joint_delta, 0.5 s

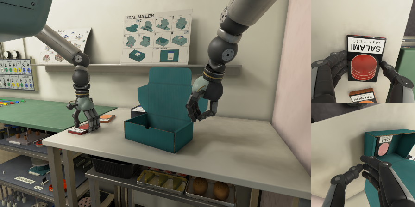R joints 90 63 -115 110 -42 -4 41, 522 -244 141, 25 35 -90, -9 94 34, 0, tips 0 -9 145, 23 3 146, 0 6 147, -23 2 146. L joints 83 49 -124 103 -52 -13 62, 438 292 18, 0 0 -100, -18 98 0, 81, tips 0 52 145, 23 -46 146, 0 -47 147, -23 -47 147. Torso joints 895. Base. Camera -60 -472 315, 80 56 -21, 57 -82 0

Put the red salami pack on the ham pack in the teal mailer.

R500501500501500500500500t500503499i500500500m500496499r500500500 L523515509528473504512483t500488500i500508500m500508500r500508500 B500500500
